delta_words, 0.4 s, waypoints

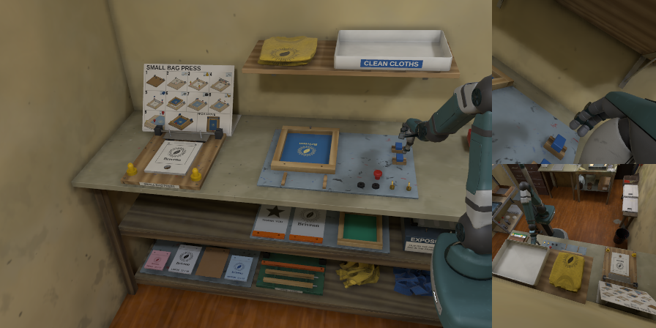R 500 883 1349, -15 93 35, 17 -32 93, 65, tips 15 7 124, 21 87 125, 4 87 125. Base. Camera 1004, -4 57 82, 100 7 0

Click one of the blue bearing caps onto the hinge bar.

R down 39 away 22 tipnear 15 cw 2 tipleft 2 close 17t500510500i500491500m500492500 B500500500
